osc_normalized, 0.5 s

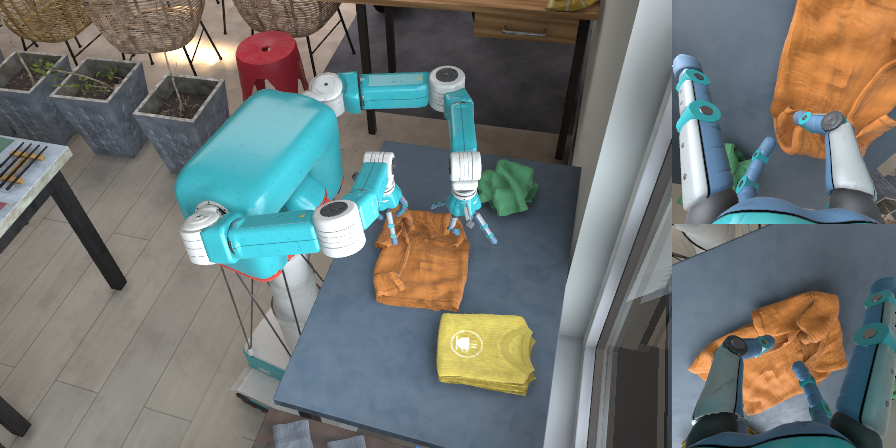R 287 128 123, -1 17 -99, 82 56 8, 32, tips 0 -23 123, 96 0 108, 0 23 123, -91 0 113. L 478 166 122, 0 1 -100, -26 -97 -1, 32, tips 0 23 123, 95 0 110, 0 -23 123, -96 0 108. Base. Camera 839 -873 1369, -40 54 -74, 87 48 -12

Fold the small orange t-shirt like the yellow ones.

[0.121, -0.386, -0.021, -0.146, 0.009, -0.232, 0.49, 0.000, 0.000, 0.000, 0.000, 0.000, 0.000, 0.000, 0.000, 0.000, 0.000, 0.000, 0.000, 0.118, -0.358, -0.006, -0.048, -0.029, 0.435, 0.49, 0.000, 0.000, 0.000, 0.000, 0.000, 0.000, 0.000, 0.000, 0.000, 0.000, 0.000, 0.000, 0.000, 0.000, 0.000]
